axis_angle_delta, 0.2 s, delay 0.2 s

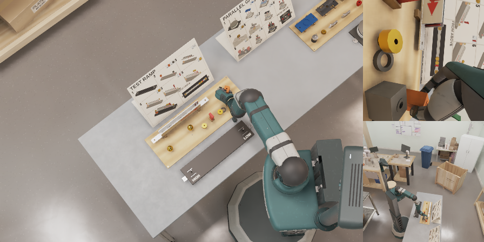R 254 -567 33, -31 -62 -72, 90 -44 0, 12, tips 15 28 124, 15 65 125, 6 44 71. Base. Camera 360 371 2363, 6 -32 -95, -100 5 -8

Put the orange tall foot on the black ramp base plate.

position: 0.0 0.1 2.9; gripper: 0.0; thumb: 0.1 1.6 -0.4; index: 0.2 -1.5 -0.4; middle: 0.0 0.0 -0.5
base: 0.0 0.0 0.0
